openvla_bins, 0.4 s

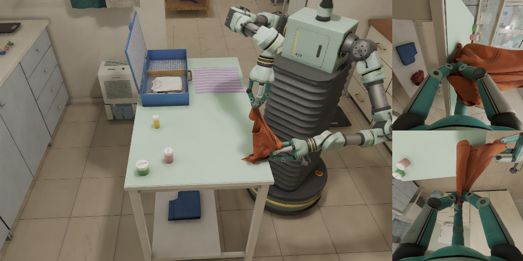R 228 -104 1212, -16 91 39, 80 35 -49, 1, tips 0 -5 147, 8 7 148, -7 6 149. L 334 105 1376, -96 25 14, -20 -26 -94, 2, tips 0 4 148, 2 -6 147, -14 10 149. Base. Camera 1855, -1 -75 -66

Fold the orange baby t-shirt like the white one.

131 129 129 128 128 128 88 128 128 128 128 128 128 128 128 128 131 128 128 128 128 128 101 128 128 128 128 128 128 128 128 128 128 128 128
